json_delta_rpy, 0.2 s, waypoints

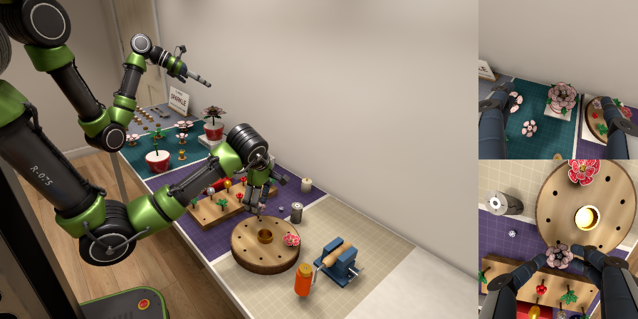R 561 -121 85, 0 0 -100, -78 -63 0, 36, tips 0 -27 146, 12 27 146, -12 26 147. L 519 453 302, 68 35 -64, 46 -89 0, 126, tips 0 75 145, 12 -74 147, -12 -74 147. Base. Camera 301 -690 597, 29 81 -50, 94 -34 -1

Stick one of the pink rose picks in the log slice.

{"right": {"position": {"x": 4.8, "y": -5.1, "z": -2.7}, "grip": 0.17, "thumb": {"thumb_x": 0.0, "thumb_y": 3.9, "thumb_z": -0.7}, "index": {"index_x": 0.0, "index_y": -2.9, "index_z": -0.6}, "middle": {"middle_x": 0.0, "middle_y": -2.8, "middle_z": -0.5}}, "left": {"position": {"x": 0.2, "y": 0.2, "z": -0.2}}, "base": {"forward": 0.0, "left": 0.1, "turn_left": 0.0}}
